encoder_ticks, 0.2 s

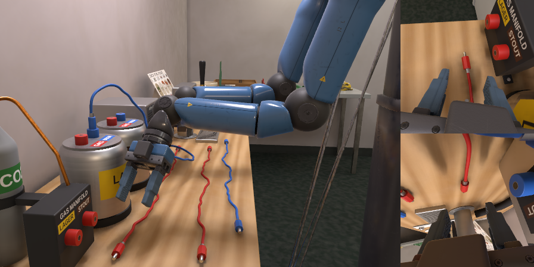R joints -11 12 79 -45 -86 -90, 552 -287 94, 21 -68 -70, 97 23 7, 55. L joints -7 10 83 -43 -85 80, 545 308 100, 21 65 -73, 95 -30 0, 55. Torso joints 766. Base. Camera 331 954 410, 11 -96 -25, -99 -11 0
1927,2186,2946,1536,1071,1025,55,1966,2167,2994,1564,1075,2957,55,766,0,0,2048

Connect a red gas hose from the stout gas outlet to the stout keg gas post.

1944,2202,2905,1530,1084,991,55,1982,2185,2944,1562,1094,2984,55,766,0,0,2048
